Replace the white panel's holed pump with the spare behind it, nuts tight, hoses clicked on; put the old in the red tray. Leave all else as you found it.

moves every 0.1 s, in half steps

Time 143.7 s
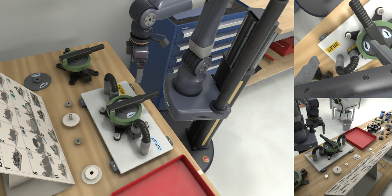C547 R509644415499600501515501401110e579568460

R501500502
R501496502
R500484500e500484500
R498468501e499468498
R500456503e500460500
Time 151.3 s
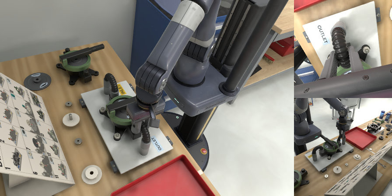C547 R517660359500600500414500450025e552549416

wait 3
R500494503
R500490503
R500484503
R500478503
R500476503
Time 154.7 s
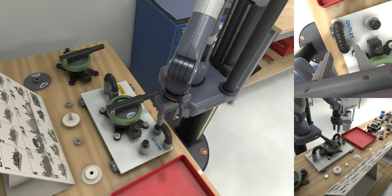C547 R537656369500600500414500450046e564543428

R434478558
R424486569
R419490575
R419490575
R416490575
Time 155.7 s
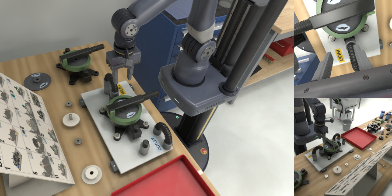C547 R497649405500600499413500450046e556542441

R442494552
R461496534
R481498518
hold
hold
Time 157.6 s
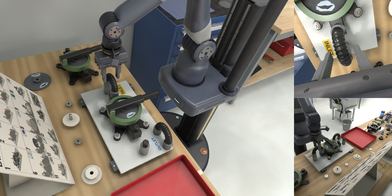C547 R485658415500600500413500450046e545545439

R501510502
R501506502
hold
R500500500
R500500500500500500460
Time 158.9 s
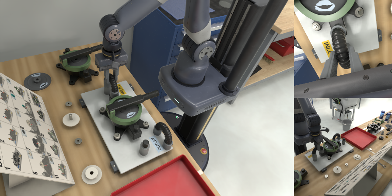C547 R485660415500600500414500450025e544545439

R500490500
R500484500
R501480502
R501476502
R503470503
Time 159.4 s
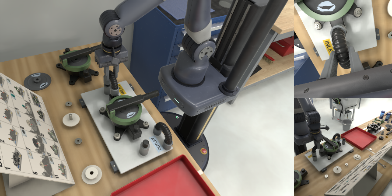C547 R485655415500600500413500450025e547544440

R510470510
R523476522
R544492542
R558506556
R562522558
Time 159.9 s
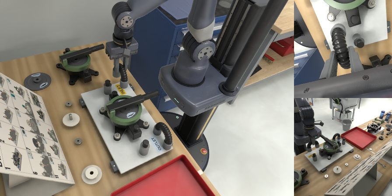C547 R495653425500600500413499450025e557541445

R554538551
R535560534
R517572517
R505560506
R501540502
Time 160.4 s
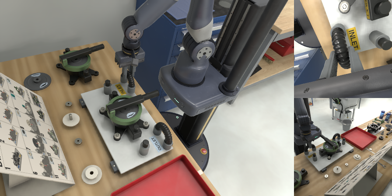C547 R502669431500600500414500450025e553542445

R500524500
R500512500
R500504500
R501502502500500500521
hold
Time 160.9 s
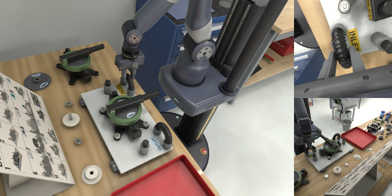C547 R502672431500600500414500450034e549543444

R500500500
R500500500
hold
hold
R500484500
R500468500
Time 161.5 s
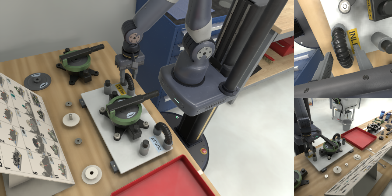C547 R502671431500600500414500450046e550543444

R497452497500502500500
R493448488500506500472
R478464466500514500500
R466484445499522498500
R454496427499530498500
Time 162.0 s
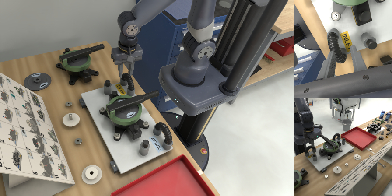C547 R498660424500600500409500459028e554542444

R448498419500534500500
R444500414500536500500
R446500417500536500500
R450500422498532501500
R458506431498528501500
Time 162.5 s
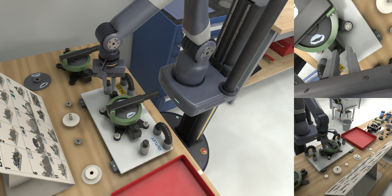C547 R483660401500600500400500490018e541548432

R472526456498520501500
R487544480
R496544495500502500500
R500536500
R501520502
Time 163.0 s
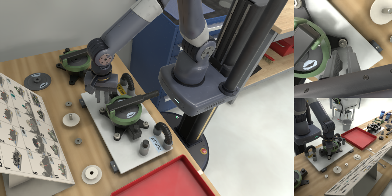C547 R479670394500600501400500500018e532553426

hold
hold
hold
hold
R501514502
R501530502
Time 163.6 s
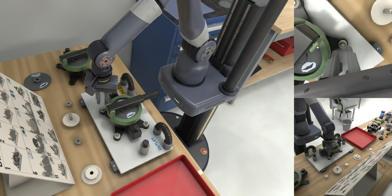C547 R479672394500600500400500499018e531554425

R501536502
R500534500
R501526502
R501516502
R501512502
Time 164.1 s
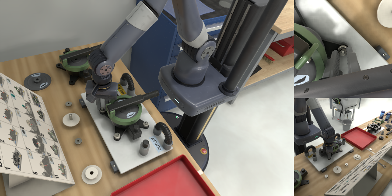C547 R479680394500600500400500499018e527557423

R500508500
R501504502
hold
hold
R501498502
R500494503499500498482
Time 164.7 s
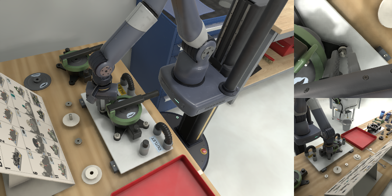C547 R479681394500600500400500499018e527558422

R500492503
hold
hold
R501496502500492503500
R501496502500454503500
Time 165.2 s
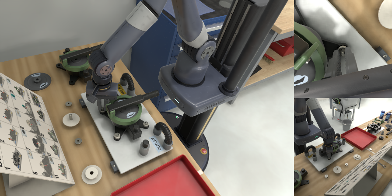C547 R479681394500600500400500493012e527557423

R501496502500412500500
R501496502500394500500
R501496502500390500500
R501496502500392500500
R501496502500392500500
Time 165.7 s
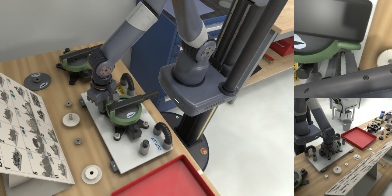C547 R479681394500600500443500418012e527557423

R501496502500392500500
R501496502498390501500
R501496502498390501500
R501496502500390500500
R500496503500390500500
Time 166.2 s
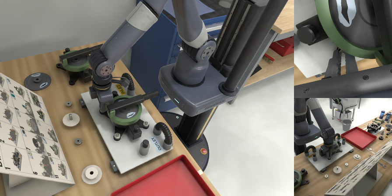C547 R479681394500600500551500414012e527557423

R500496503500390500500
R500496503500392500500
R501496502500390500500
R501496502498390501500
R500496503498390501500
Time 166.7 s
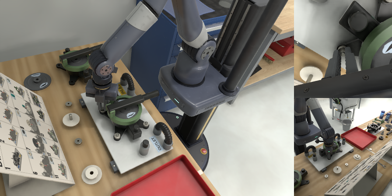C547 R479681394500600500599500489012e527557423

R500496503500390500500
R500496503500390500500
R500496503498390501500
R500496503498392501500
R500496503498390501500
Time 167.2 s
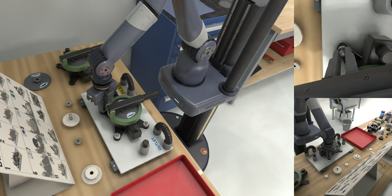C547 R479681394500600500552500586012e527557423

R500496503498390501500
R500496503500390503500
R500496503500396503510
R500496503498436501506
R501496502500478500500
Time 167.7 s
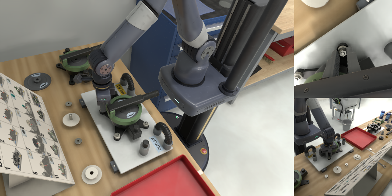C547 R479680394500600500475500597018e527557423

hold
R501500502500508500500
R501500502500550500500
R501500502500592500500
R501500502500612500500
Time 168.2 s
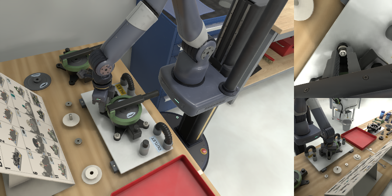C547 R479680394500600500520500598018e527557423

R501498502500614500500
R501498502500616500500
R501500502502616499500
R501500502502616499500
R500498500500614500500
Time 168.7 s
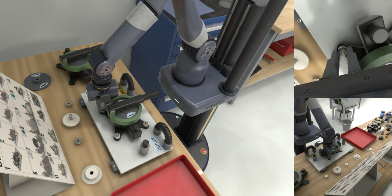C547 R479680394500600500596500527018e527557423

R500498500500614500500
R501500502500616500500
R501500502500616500500
R501498502500614500500
R500498503499614498500
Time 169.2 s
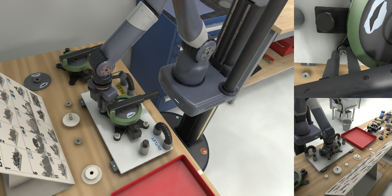C547 R479680394500600500576500436018e527557423

R500498503499616498500
R501500502502616499500
R501500502502614499500
R501500502500616500500
R501498502500616500500
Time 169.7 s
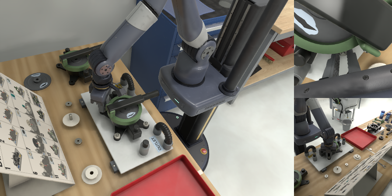C547 R479680394500600500478500403018e527557423

R500498500500614500500
R500498500500616500500
R501500502500616500500
R501500502500616500500
R501498502502614499500
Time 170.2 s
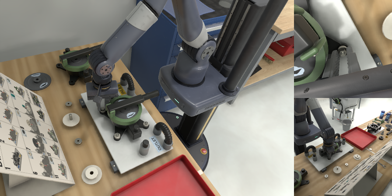C547 R479680394500600500403500474018e527557423

R501498502502608499491
R501500502500566500500
R500500503498524501500
hold
R500500503500492500500
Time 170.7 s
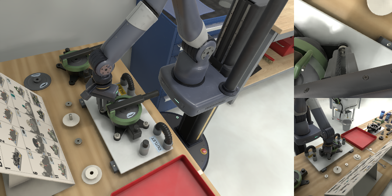C547 R479680394500600499403500525012e527557423

R500500503500452500496
R500500503500408500500
R500500503501388502500
R500500503500384503500
R500500503498384501500
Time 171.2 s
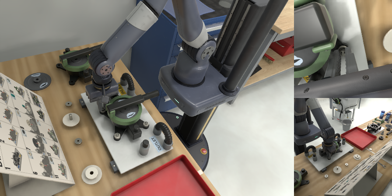C547 R479680394500600500420500440012e527557423

R500500503500384500500
R500500503500384500500
R500500503500384500500
R500500503498384501500
R500500503498384501500
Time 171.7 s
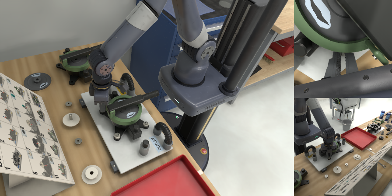C547 R479680394500600500505500400012e527557423

R500500503498384501500
R500500503501384502500
R500500503501386502500
R500500503498384501500
R500500503498384501500
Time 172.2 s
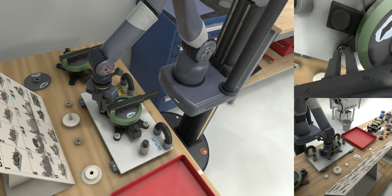C547 R479680394500600499595500469012e527557423

R500500503500386500500
R500498503501386502500
R500498503500384503500
R500498503498384501500
R501498502500384500500
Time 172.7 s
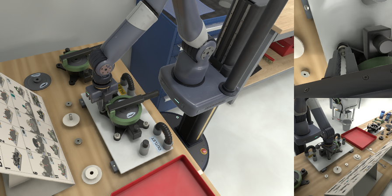C547 R479680394500600500572500570012e527557423

R501500502500386500500
R501500502498384501500
R500500503498386501500
R500500503498394501500
R500500503500432500500
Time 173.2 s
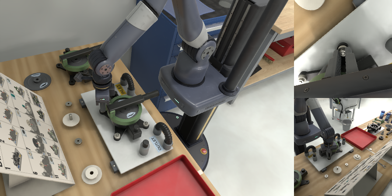C547 R479680394500600500484500599012e527557423

hold
hold
hold
R501500502498500501510
R501500502500500500505
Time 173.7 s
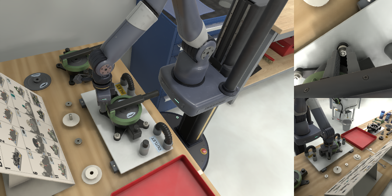C547 R479680394500600499474501596021e527557423

hold
hold
R501498502500526503500
R500498503501572502500
R501498502500606500500
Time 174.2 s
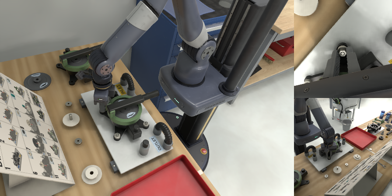C547 R479680394500600500509500600017e527557423

R500500500499614498500
R500500500500614500500
R501500502502614499500
R501498502502616499500
R500498503500616500500
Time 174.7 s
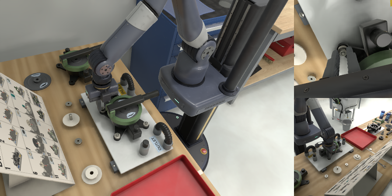C547 R479680394500600500592500539017e527557423

R501498502500616500500
R501500502500616500500
R501500502500616500500
R501500502500616500500
R501498502500616500500
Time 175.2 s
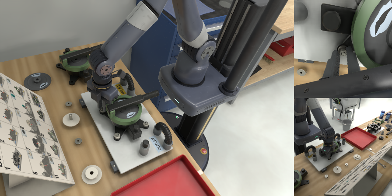C547 R479680394499600500576500436017e527557423

R501498502500616497500
R501500502500616497500
R500500500500616500500
R500498500500614500500
R501498502500614500500
